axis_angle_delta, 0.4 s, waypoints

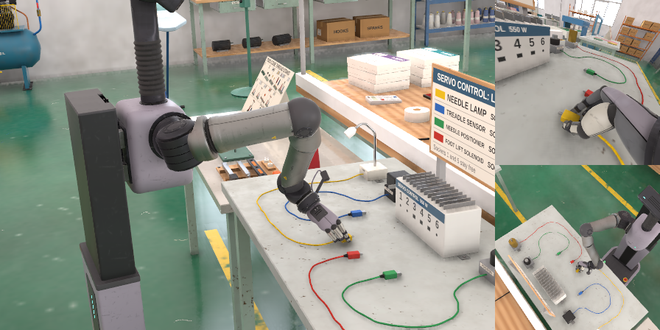R 476 -194 18, 57 -4 -82, -8 -100 0, 8, tips 13 23 105, 13 50 107, 5 36 62, -8 34 56. Base. Camera -332 -1651 820, 33 88 -34, 93 -37 -6

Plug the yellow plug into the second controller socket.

position: 5.7 0.2 3.8; rotation: 0.12 -0.03 -0.99 1.0; gripper: 0.0; thumb: 0.1 1.1 -0.3; index: 0.1 -0.8 -0.4; middle: 0.0 0.0 -0.5; ring: 0.0 0.0 -0.4
base: 0.0 0.0 0.0
